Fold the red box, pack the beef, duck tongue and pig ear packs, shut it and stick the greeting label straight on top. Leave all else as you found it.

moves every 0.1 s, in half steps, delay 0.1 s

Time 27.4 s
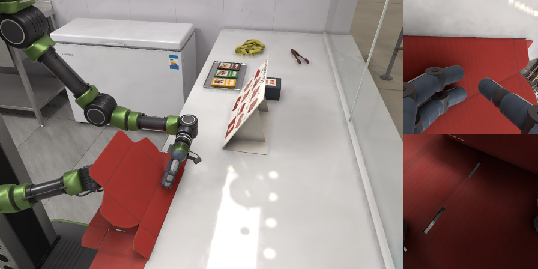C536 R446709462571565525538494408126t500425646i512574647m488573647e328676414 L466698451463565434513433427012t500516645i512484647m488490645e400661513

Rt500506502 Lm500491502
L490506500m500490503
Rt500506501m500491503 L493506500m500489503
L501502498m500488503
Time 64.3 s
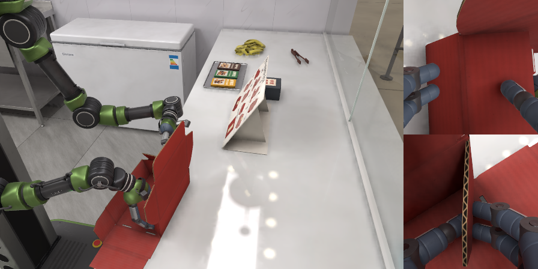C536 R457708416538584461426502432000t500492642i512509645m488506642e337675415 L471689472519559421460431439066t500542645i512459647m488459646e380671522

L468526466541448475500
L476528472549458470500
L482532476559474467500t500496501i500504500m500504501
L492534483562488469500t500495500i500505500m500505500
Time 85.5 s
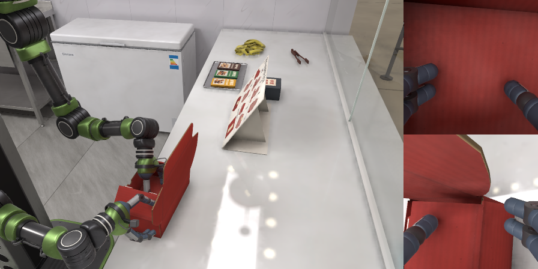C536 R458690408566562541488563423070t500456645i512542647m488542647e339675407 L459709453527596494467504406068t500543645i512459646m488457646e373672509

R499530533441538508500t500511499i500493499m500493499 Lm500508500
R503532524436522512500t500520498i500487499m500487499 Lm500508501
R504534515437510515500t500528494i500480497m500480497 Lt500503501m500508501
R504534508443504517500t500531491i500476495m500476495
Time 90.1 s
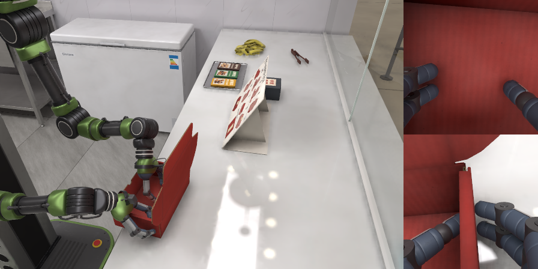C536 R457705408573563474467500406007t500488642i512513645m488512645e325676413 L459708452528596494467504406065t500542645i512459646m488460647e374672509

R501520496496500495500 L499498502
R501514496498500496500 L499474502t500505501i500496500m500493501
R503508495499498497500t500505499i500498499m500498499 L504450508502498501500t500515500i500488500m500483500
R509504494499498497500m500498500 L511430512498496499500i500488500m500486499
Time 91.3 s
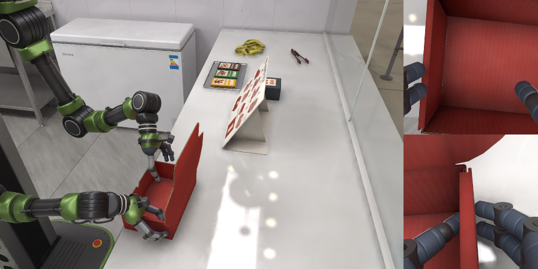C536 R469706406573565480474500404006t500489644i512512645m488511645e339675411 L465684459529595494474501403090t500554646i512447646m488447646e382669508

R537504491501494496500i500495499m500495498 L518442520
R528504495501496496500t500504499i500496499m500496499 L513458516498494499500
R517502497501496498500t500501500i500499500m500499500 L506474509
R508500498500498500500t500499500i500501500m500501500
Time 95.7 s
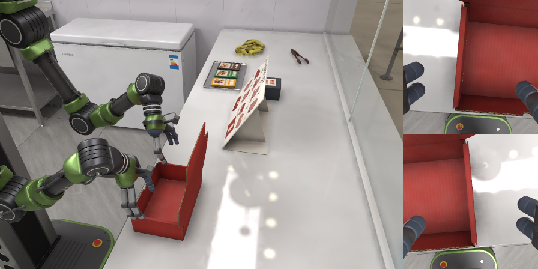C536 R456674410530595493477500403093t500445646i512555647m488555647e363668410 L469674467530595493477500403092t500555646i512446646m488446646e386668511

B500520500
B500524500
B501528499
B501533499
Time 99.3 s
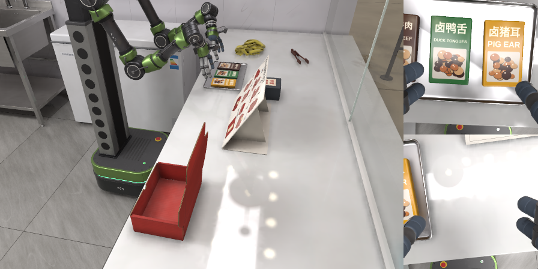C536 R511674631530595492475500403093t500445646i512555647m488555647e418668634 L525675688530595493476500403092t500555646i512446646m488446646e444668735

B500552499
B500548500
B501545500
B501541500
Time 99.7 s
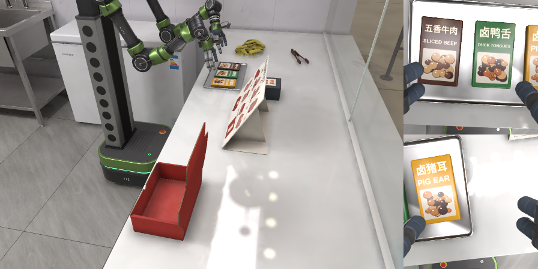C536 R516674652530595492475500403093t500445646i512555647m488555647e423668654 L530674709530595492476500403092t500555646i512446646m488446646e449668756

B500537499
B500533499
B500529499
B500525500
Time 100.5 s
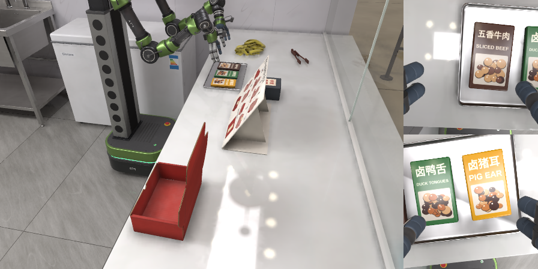C536 R522674675530595492475500403093t500445646i512555647m488555647e429668675 L536675732530595492475500403092t500555646i512446646m488446646e455668777

hold
hold
hold
hold
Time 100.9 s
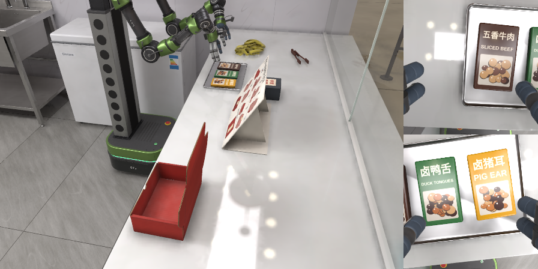C536 R522674676530595492475500403093t500445646i512555647m488555647e429668676 L536674733530595493475500403092t500555646i512446646m488446646e455668777

hold
R499500504 L500502500
R500514517501500503500 L502514487501500503500
R504532534501498506500 L506530470501500506500
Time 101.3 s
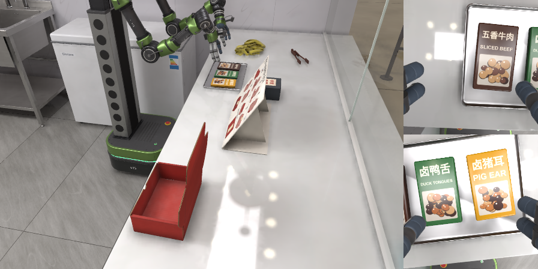C536 R522674676530595492475500403093t500445646i512555647m488555647e429668676 L537675732530595493475500403092t500555646i512446646m488446646e455668777

R507558561502496511500 L514556447502500511500
R513576581504496515500 L521576430503500514500
R513578581504496515500 L521578430503500514500
R509566569504496512500 L517564439502500511500
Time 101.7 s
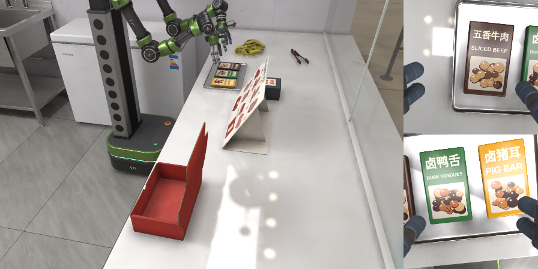C536 R524684685524597493476499403093t500445646i512555647m488555647e429668680 L539684724524597494475500403092t500555646i512446646m488446646e458666773

R504540544 L510540461
R500520524 L502520479501500503500
hold
hold
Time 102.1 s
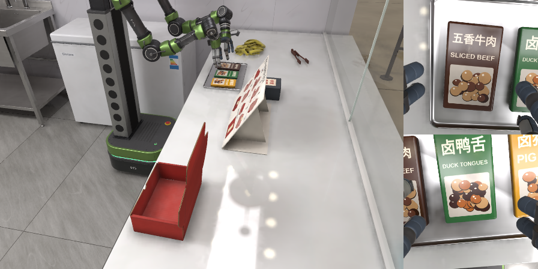C536 R525690692520598495478499403093t500445646i512555647m488555647e429668681 L541691718520598495475500403092t500555646i512446646m488446646e459665771

hold
hold
R498512499502500501500 L500512500501500503500
R498528499502500504500 L501528498502500504500
R500552500503500507500 L501552498503500507500
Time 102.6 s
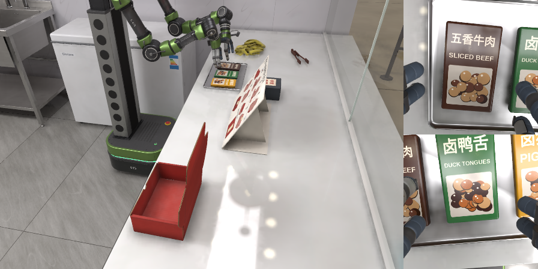C536 R525691692520598495478500403093t500445646i512555647m488555647e429668681 L541692718520598495475500403092t500555646i512446646m488446646e459664771

R502568501502498508500 L502568497502502508500
R502570501 L501570498
R500562500 L500560500
R498550499 L499548502
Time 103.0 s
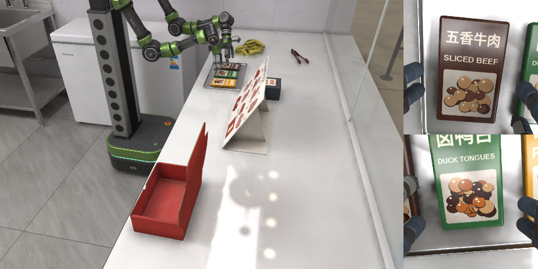C536 R525702692516599496478500402093t500445646i512555647m488555647e428668681 L542702717516599496475500403092t500555646i512446646m488446646e460664771

R497538501500500500500 L497538501
R497524501 L497526501500500500500
hold
hold
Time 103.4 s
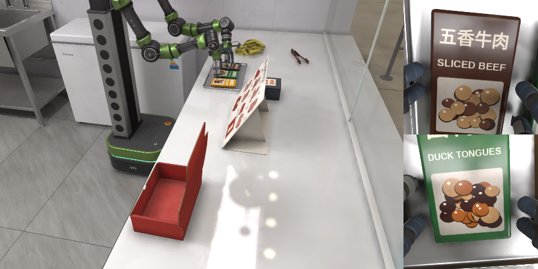C536 R525708692516599496479500402093t500445646i512555647m488555647e427669681 L541708718515599496475500403092t500555646i512446646m488446646e459665772

Rt500504500i500497500m500496500 Lt500497500i500505500m500505500
Rt500511500i500489500m500489500 Lt500489500i500511500m500512500
Rm500489500 Lt500496500i500504500m500504500
Rt500502500i500498500m500498500 Li500503500m500502500
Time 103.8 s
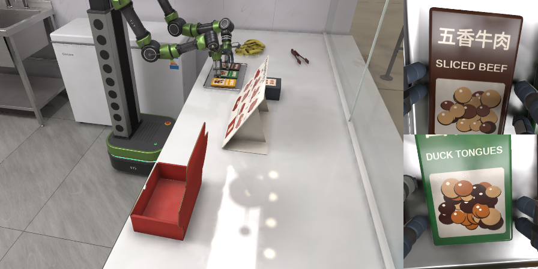C536 R525708692516599496479500402082t500450646i512549647m488549647e427669681 L541708718515599496475500403082t500550646i512451646m488451646e459665772

Rt500507500i500497500m500496500 Lt500496500i500504500m500504500
Rt500514499i500492500m500491500 Lt500489500i500509500m500509500
Rt500516499i500489500m500489500 Lt500483499i500513500m500514500
Rt500517499i500486500m500486500 Lt500483499i500513500
Ri500485499m500485499 Lt500483499i500514500m500514500
hold
Ri500486499
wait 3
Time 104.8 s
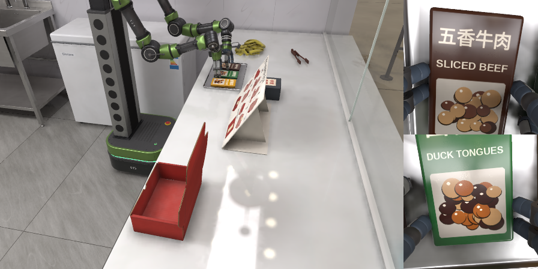C536 R525708692516599496479500402080t500452645i512549647m488549647e427669681 L541708718515599496475500403080t500549645i512452647m488452647e459665772

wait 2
R498486499 L499488502
R497472501 L499474502
R496450499 L499452502
R489432498 L491434506
R465420491499502494500 L477418520499500494500
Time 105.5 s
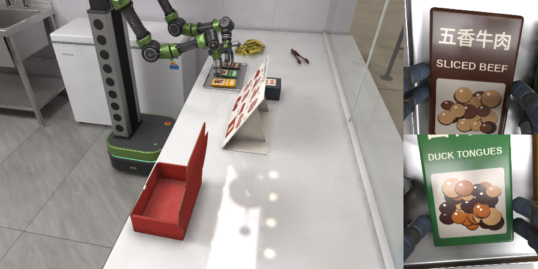C536 R525704692516599496479500402080t500452645i512549647m488549646e428668681 L542704718515599496475500403080t500549645i512452647m488452647e459665771

R439414480498502492500 L455412537498498492500
R413412472496504488500 L437410554497498486500
R399410468496502485500 L425408565496498485500
R392410468496502485500 L420408569496500485500
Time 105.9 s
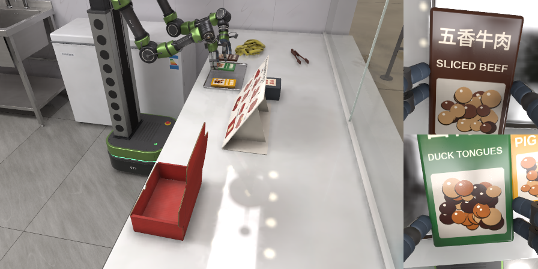C536 R516690689520598495477500403080t500452645i512549647m488549646e420671680 L535691723520598495475500403080t500549645i512452647m488452647e452668775

R394412467496502485500 L422412568496500485500
R408426472496504488500 L434426559498500489500
R428442478497504491500 L447444546500500490500
R456464487497502493500 L466464528
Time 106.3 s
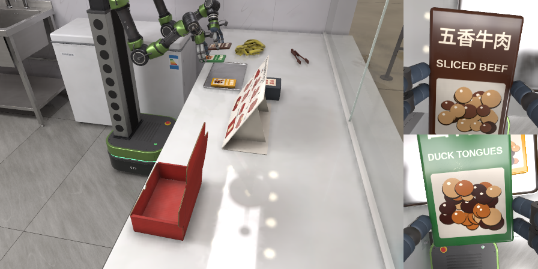C536 R501677684528596493476500403080t500452645i512549647m488549646e410674680 L524677733528596492475499403080t500549645i512452647m488452647e444672780

hold
hold
R496498499
hold
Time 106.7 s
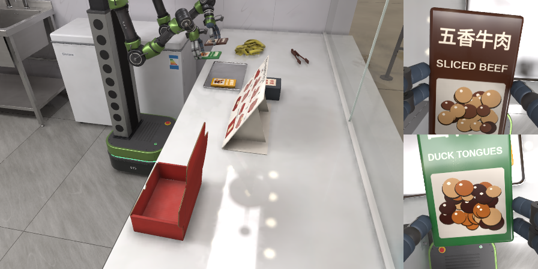C536 R497674683530595492475500403080t500452645i512549647m488549646e408674680 L521674736530595493475500403080t500549645i512452647m488452647e443672781

hold
hold
hold
B500498500
B500494500
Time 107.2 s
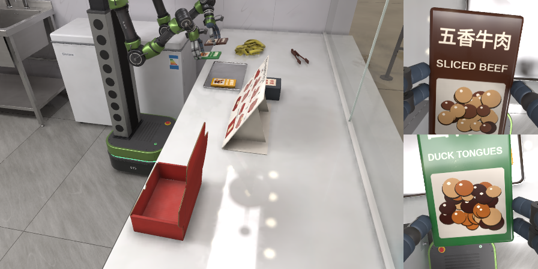C536 R497674683530595492475500403080t500452645i512549647m488549646e408674680 L521674736530595493475500403080t500549645i512452647m488452647e443672780

B500489500
B500484500
B501480500
B501475501
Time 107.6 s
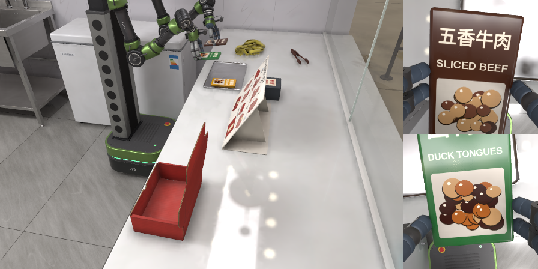C536 R496674678530595492475500403080t500452645i512549647m488549646e407674674 L520674731530595492475500403080t500549645i512452647m488452647e442672774

B501471501
B500467500
B500463500
B501459501
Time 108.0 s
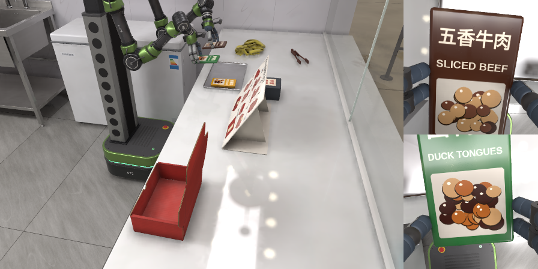C536 R493674665530595492475500403080t500452645i512549647m488549646e404674660 L517675718530595492475500403080t500549645i512452647m488452647e438672761

B501456501
B501452500
B501448500
B501445501
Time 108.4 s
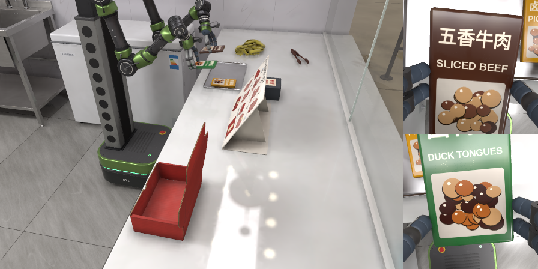C536 R489674646530595492476500403080t500452645i512549647m488549646e399674640 L513674699530595493476500403080t500549645i512452647m488452647e434672741

B501442501
B501439501
B501436501
B501434501
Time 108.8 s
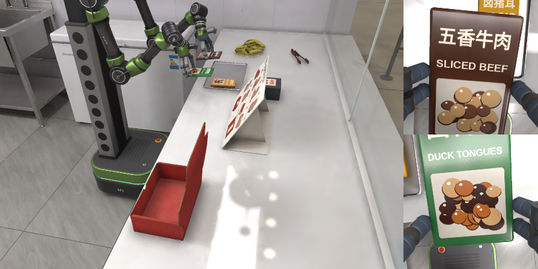C536 R483674622530595492476500403080t500452645i512549647m488549646e394674615 L507674675530595493476500403080t500549645i512452647m488452647e428672716

B501431501
B501429501
B502428501
B502427501
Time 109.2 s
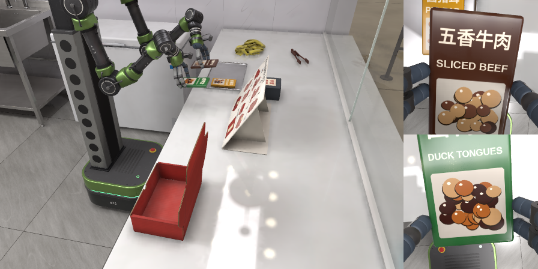C536 R476674593530595492476500403080t500452645i512549647m488549646e387674586 L500674646530595493476500403080t500549645i512452647m488452647e421672687

B501426501
B501425501
B502424501
B502423501
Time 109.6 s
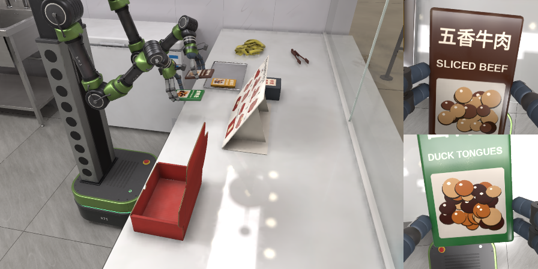C536 R470674562530595492477500403080t500452645i512549647m488549646e380674554 L493674615530595493477500403080t500549645i512452647m488452647e414672655

B501423501
B501424501
B501424501
B501425500
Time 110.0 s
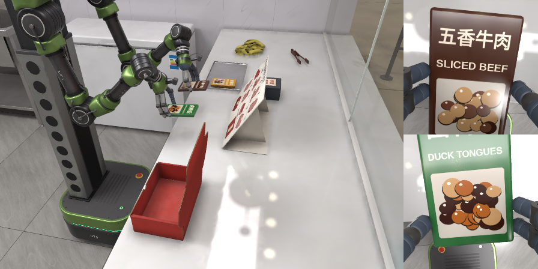C536 R463674530530595493477500403080t500452645i512549647m488549646e373674522 L486674583530595493477500403080t500549645i512452647m488452647e406672623

B501426500
B502427501
B502428501
L499498502 B501431501
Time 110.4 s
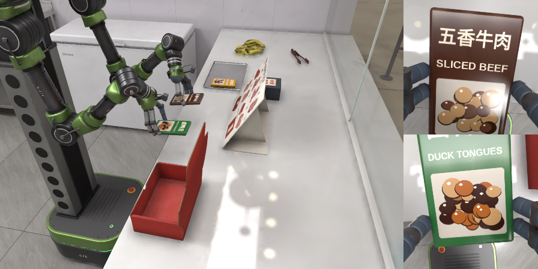C536 R456674499530595493477500403080t500452645i512549647m488549646e367674491 L479674553530595493477500403080t500549645i512452647m488452647e400672592

B501433501
B501435501
B501437501
B501440501
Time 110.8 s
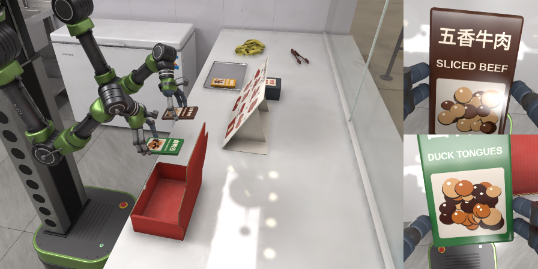C536 R450674471530595493477500403080t500452645i512549647m488549646e361674464 L473674525530595493477500403080t500549645i512452647m488452647e394672565

B502443501
B502447501
B501450500
B500453500
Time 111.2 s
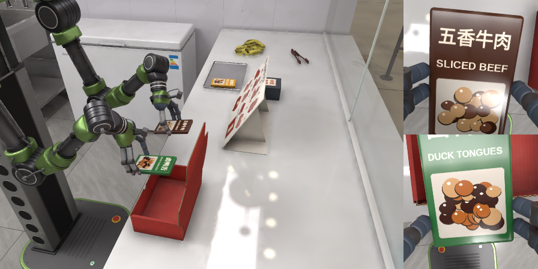C536 R445675448530595493478500403080t500452645i512549647m488549646e356674441 L468674501530595493478500403080t500549645i512452647m488452647e389672542

B501457501
B501461501
B501465500
B500469500
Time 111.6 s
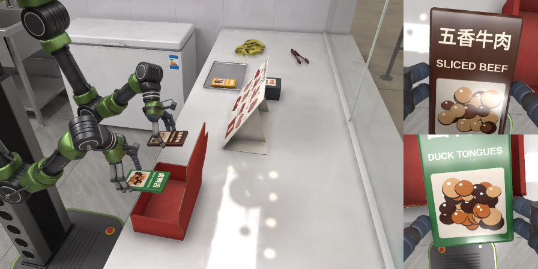C536 R441674430530595493478500403080t500452645i512549647m488549646e353674424 L464674484530595493478500403080t500549645i512452647m488452647e385672526

B500474500
B500478501
B501482501
B500486500
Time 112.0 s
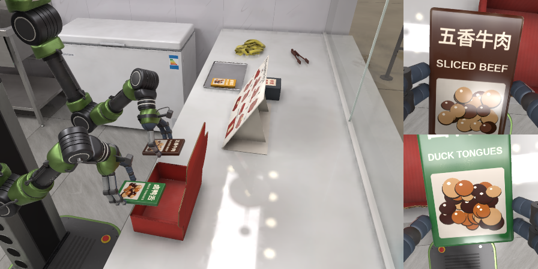C536 R439674420530595493478500402080t500452645i512549647m488549646e351674415 L462674474530595494478500402080t500549645i512452647m488452647e383672516

B500491500
hold
hold
hold
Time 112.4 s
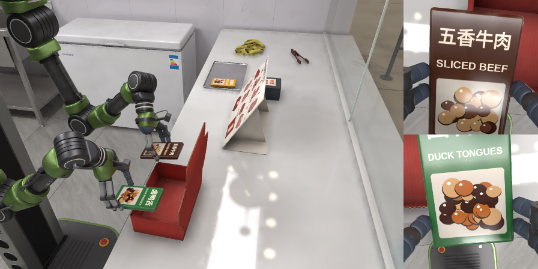C536 R439674417530595493478500402080t500452645i512549647m488549646e350674412 L462674470530595494478500402080t500549645i512452647m488452647e383672514

hold
hold
hold
R499498487 L501500481
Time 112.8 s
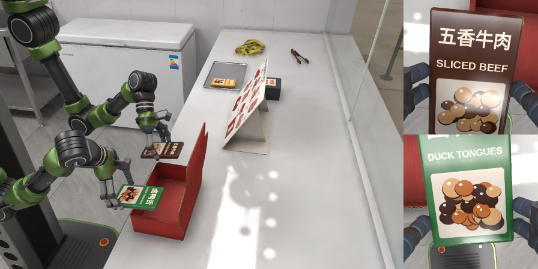C536 R439674417530595493478500402080t500452645i512549647m488549646e350674412 L462674471530595493478500402080t500549645i512452647m488452647e383672514

R501498474499500497500 L505506460
R505498446 L511512427
R509498422499500494500 L514518398
R512498404499502494500 L515520378498502499500
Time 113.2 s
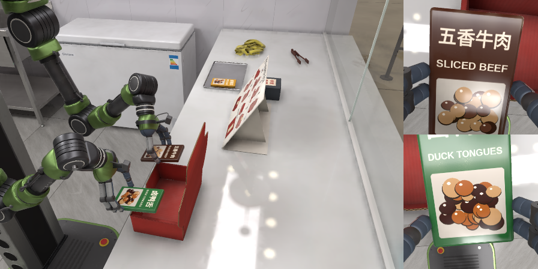C536 R439674412531595493478500402080t500452645i512549647m488549646e351674411 L463676464530595494478500402080t500549645i512452647m488452647e385671511

R511498394499502494500 L517524371
R511496391499502494500 L515538385
R511496394499502494500 L514556405500502500500
R508496424 L510574439499502504500
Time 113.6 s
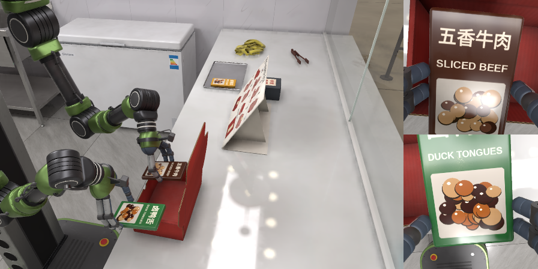C536 R442674396534594493477501403080t500452645i512549647m488549646e354673406 L466681445530595493477500403080t500549645i512452647m488452647e388669504

L508588467500500510500
L509596487503500514500
L508598496504500515500
R499498502498500499500 L507588500503500514500
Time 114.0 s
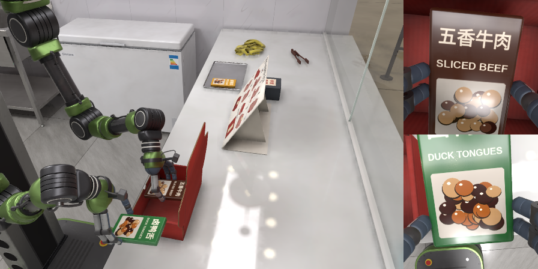C536 R443674388535594493477501403080t500452645i512549647m488549646e356673404 L468695439524597494477500403080t500549645i512452647m488452647e389668502

L504572501
R497498501498500499500 L502554501501500506500
L499538502t500487500i500511500m500511500
L499522502t500496500i500504500m500504500
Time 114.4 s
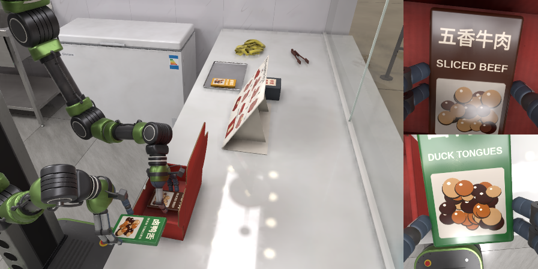C536 R443674388535593492477500403080t500452645i512549647m488549646e355673404 L469707439519598496477500403080t500549645i512452647m488452647e390668502

Lt500501500i500499500m500499500
Lt500502500i500498500m500498500
Lt500503500i500496500m500496500
Lt500504500i500496500m500495500
Lt500505500i500496500m500494500
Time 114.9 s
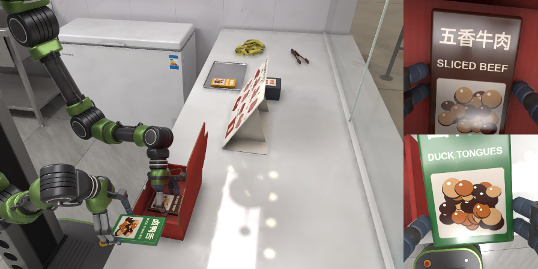C536 R443674388535593492477500403080t500452645i512549647m488549646e355673404 L469708438519598496477501403085t500552645i512449647m488450647e390668502

Lt500503500m500493500
Lm500494500
Lm500495500
Li500499500
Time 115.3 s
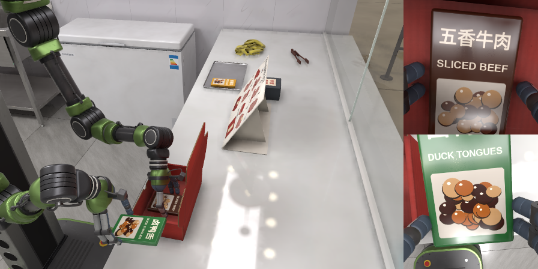C536 R443674388535593492477500403080t500452645i512549647m488549646e355673404 L469708439519598496477501403094t500556645i512446647m488444647e390668502

hold
hold
Lm500499500
hold
Lm500500499
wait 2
Lm500501500
Lm500501501
R499496504
Lm500502501
hold
R499498502
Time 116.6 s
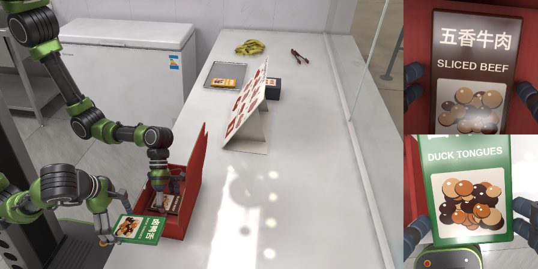C536 R443674388535593492477500403080t500452645i512549647m488549646e356673404 L469709439519598496477501403094t500556645i512446647m488444647e390668502

hold
Lm500503501
hold
L499496502
L496480502497500498500m500503500
L496458502496500495500m500503500
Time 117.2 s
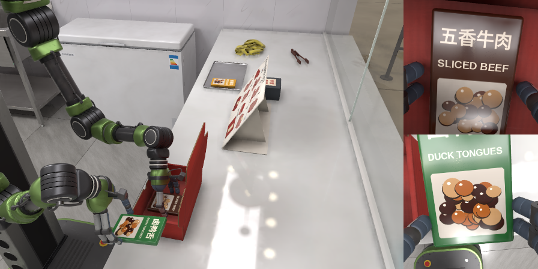C536 R443674388535593492477500403080t500452645i512549647m488549646e356673404 L469708439519598496477500403093t500556645i512446647m488446647e390668502

L492424504497500491500m500501500
L491396503496500488500m500499500
L488376504497500486500
R499498509 L489374509497500486500
